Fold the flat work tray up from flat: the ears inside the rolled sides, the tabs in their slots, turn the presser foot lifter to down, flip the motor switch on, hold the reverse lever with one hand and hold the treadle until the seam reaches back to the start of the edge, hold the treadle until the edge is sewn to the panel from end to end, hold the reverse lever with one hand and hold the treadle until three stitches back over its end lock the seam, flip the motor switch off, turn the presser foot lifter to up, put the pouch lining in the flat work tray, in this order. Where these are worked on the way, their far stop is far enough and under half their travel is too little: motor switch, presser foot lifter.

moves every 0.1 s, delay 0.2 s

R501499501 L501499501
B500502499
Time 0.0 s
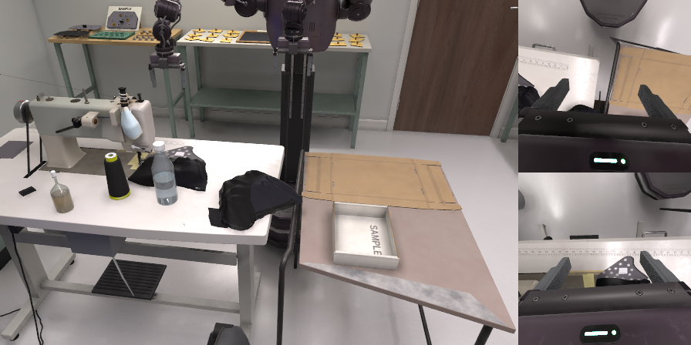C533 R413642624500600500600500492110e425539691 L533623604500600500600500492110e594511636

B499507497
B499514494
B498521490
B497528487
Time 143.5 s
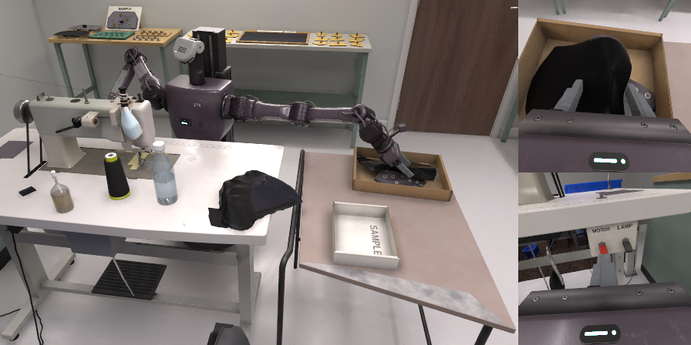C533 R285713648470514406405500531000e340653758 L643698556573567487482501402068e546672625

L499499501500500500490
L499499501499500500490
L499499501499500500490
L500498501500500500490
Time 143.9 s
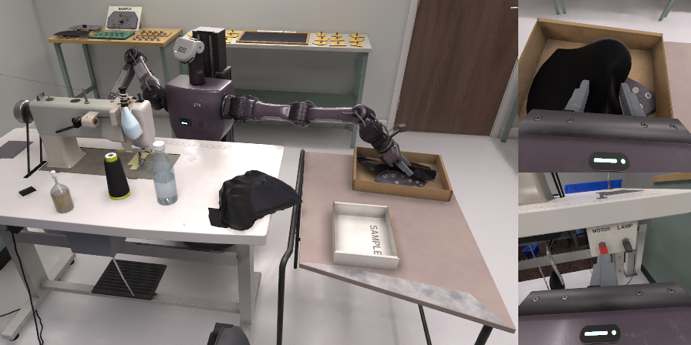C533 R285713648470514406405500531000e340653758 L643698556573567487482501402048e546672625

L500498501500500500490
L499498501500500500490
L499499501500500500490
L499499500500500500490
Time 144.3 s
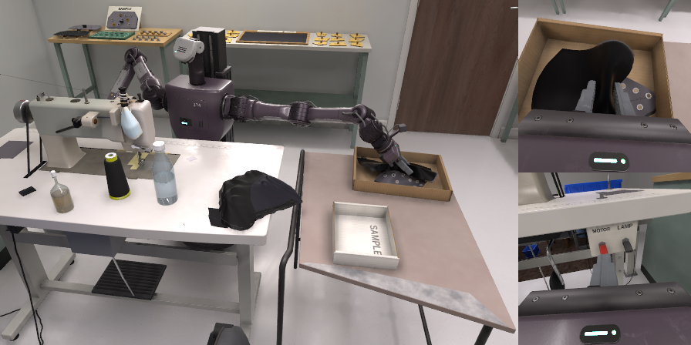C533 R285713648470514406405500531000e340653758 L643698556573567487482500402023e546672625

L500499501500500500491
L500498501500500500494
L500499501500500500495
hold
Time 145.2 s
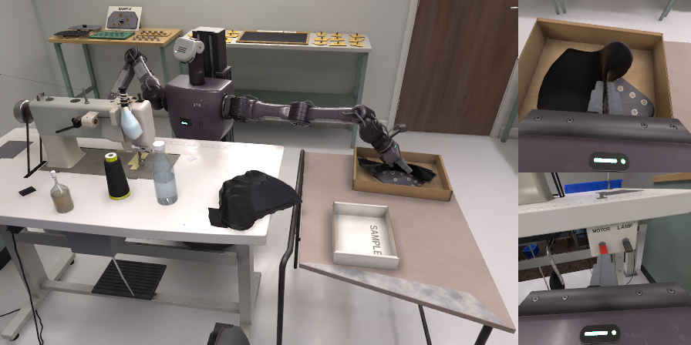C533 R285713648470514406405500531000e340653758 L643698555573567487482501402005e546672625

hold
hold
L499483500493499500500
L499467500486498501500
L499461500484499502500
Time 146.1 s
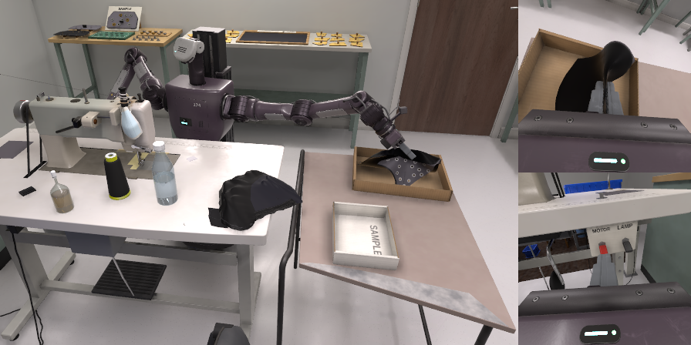C533 R285713648470514406405500531000e340653758 L642681554572564472485475404005e549672630

L494479476491499499500
L496489484
L498495495498500499500
L500498501
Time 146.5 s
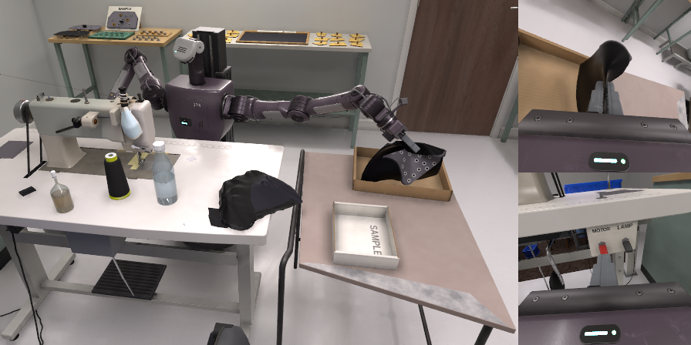C533 R285713648470514406405500531000e340653758 L640671544572559463486460409005e545666625

hold
hold
hold
hold
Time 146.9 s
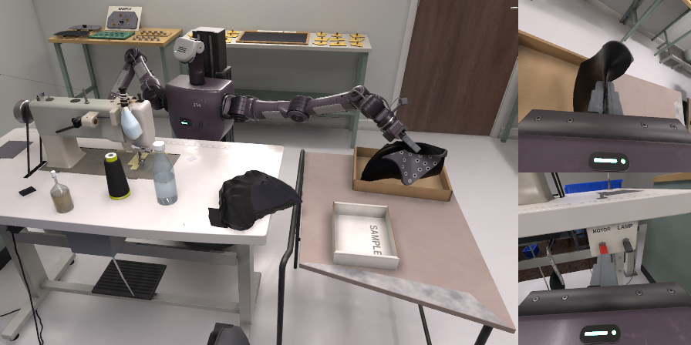C533 R285713648470514406405500531000e340653758 L640670544572558463486460410005e545666625

hold
hold
hold
hold
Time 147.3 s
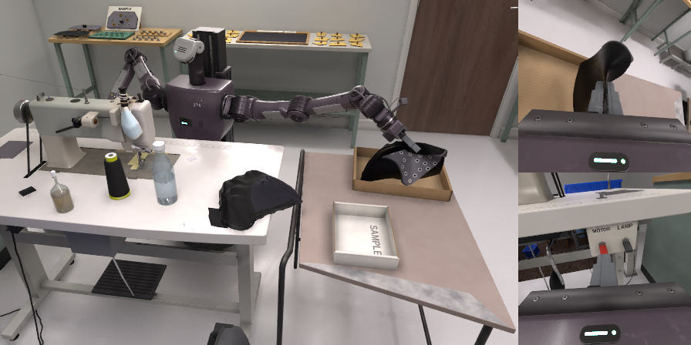C533 R285713648470514406405500531000e340653758 L640670544572558463486460410005e545666625

hold
hold
hold
hold
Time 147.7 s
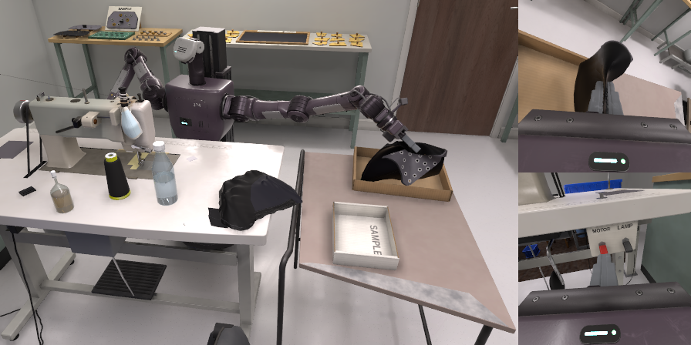C533 R285713648470514406405500531000e340653758 L640670544572558463486460410005e545666625

hold
hold
hold
hold
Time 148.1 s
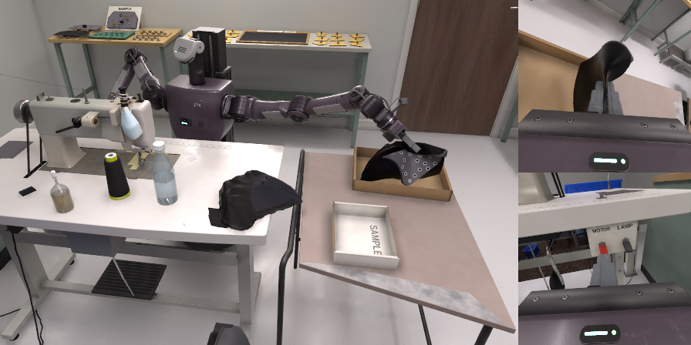C533 R285713648470514406405500531000e340653758 L640670544572558463486460410005e545666625

hold
hold
hold
hold
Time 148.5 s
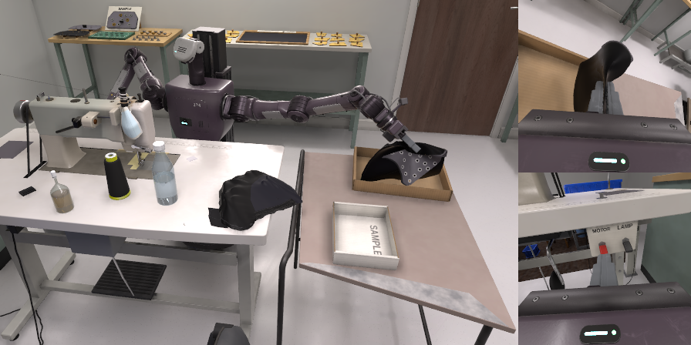C533 R285713648470514406405500531000e340653758 L640670544572558463486460410005e545666625

hold
hold
hold
L499499501501500500500
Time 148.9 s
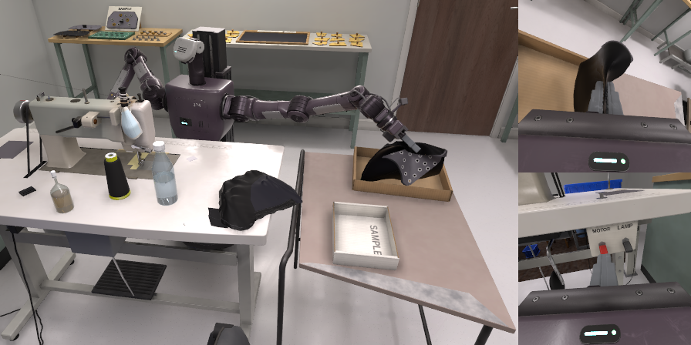C533 R285713648470514406405500531000e340653758 L640670544572558463486460410005e545666625

L498503502507499498500
L497507503513498496500
L497511505516498494500
L497512506517499494500
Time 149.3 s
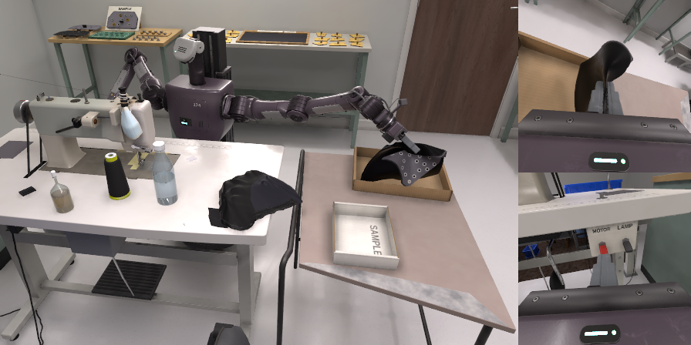C533 R285713648470514406405500531000e340653758 L640672544574559470486470406005e543665622

L499515509518499495500e493498491
L499518511517500496500e496499492
L500522512513500498500e501507499
L501525513509500501500e505511504
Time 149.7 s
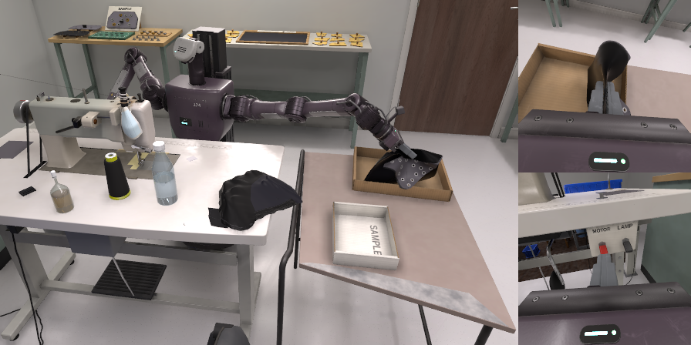C533 R285713648470514406405500531000e340652758 L639678547579559485486494401005e541665620

L502527512505500503500
L502527512501500504500
L501525510498500504500
L502523510496500504500
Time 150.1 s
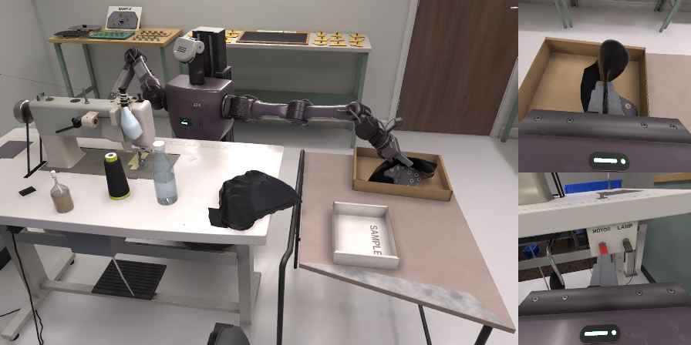C533 R285713648470514406405500531000e340652758 L640691552578562491485505401005e544670622

L501520507497500504500
L500515504499500503500
L500507502
L500502502
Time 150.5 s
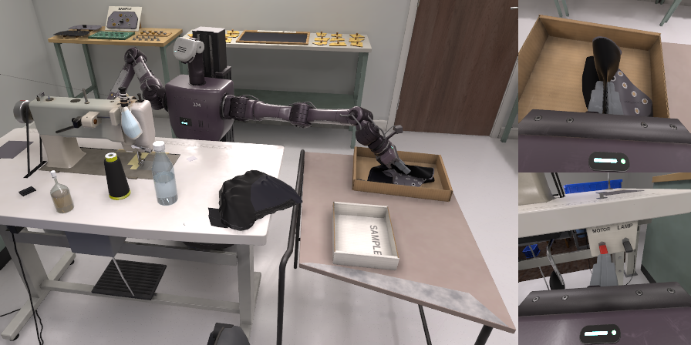C533 R285713648470514406405500531000e340652758 L640700554575565489485500401005e547674626

hold
hold
L500480501500502499500
L500461502500504498500
L497451504500507497500
